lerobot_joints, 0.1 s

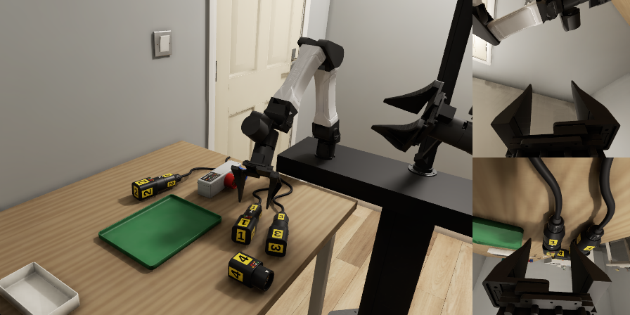R joints -7 15 123 3 76 -19, 474 -322 854, 63 17 -76, -29 96 -3, 75. L joints 29 12 120 -64 45 55, 391 -54 1142, 22 -94 27, 80 2 -60, 75. Camera 1228 148 1385, -74 -53 -41, -59 80 4
{"right_j1.pos": -6.8, "right_j2.pos": 15.2, "right_j3.pos": 123.5, "right_j4.pos": 3.0, "right_j5.pos": 75.9, "right_j6.pos": -19.4, "right_grip.pos": 100, "left_j1.pos": 29.4, "left_j2.pos": 11.7, "left_j3.pos": 120.0, "left_j4.pos": -64.2, "left_j5.pos": 44.7, "left_j6.pos": 54.7, "left_grip.pos": 100}

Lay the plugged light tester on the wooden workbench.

{"right_j1.pos": -7.8, "right_j2.pos": 9.0, "right_j3.pos": 122.1, "right_j4.pos": 10.9, "right_j5.pos": 75.5, "right_j6.pos": -20.3, "right_grip.pos": 100, "left_j1.pos": 29.4, "left_j2.pos": 11.7, "left_j3.pos": 120.0, "left_j4.pos": -64.2, "left_j5.pos": 44.7, "left_j6.pos": 54.7, "left_grip.pos": 100}
